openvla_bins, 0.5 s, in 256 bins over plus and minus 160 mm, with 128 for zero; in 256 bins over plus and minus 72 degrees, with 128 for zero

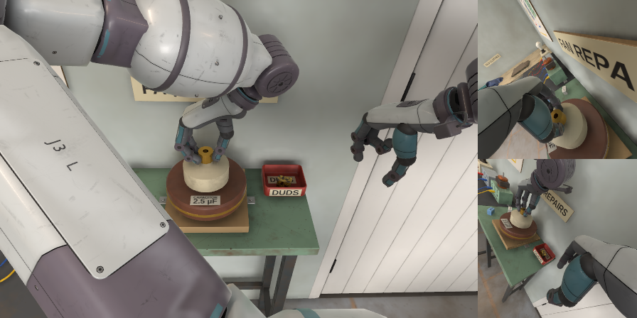R 264 12 639, -4 75 66, -51 -58 64, 35, tips 21 20 154, 21 96 155, 9 54 92. L -73 -13 731, -5 75 66, 100 2 4, 22, tips 19 -37 152, 34 -80 154, 8 -77 153. Base. Camera 1432, 4 -76 -65

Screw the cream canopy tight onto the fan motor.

128 128 128 128 128 128 75 128 128 128 128 128 128 128 128 128 126 127 129 124 198 188 15 128 128 128 128 128 128 128 128 128 128 128 128
